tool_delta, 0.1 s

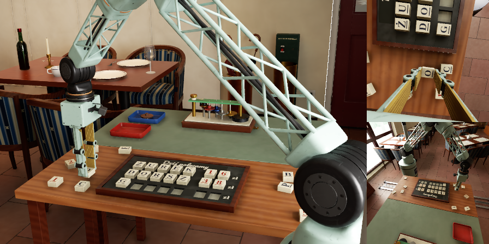R -342 641 1404, -1 100 0, -32 0 -95, 43. Base. Camera 690, -1 33 94, 100 2 0

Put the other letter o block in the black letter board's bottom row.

R525503479500500499491
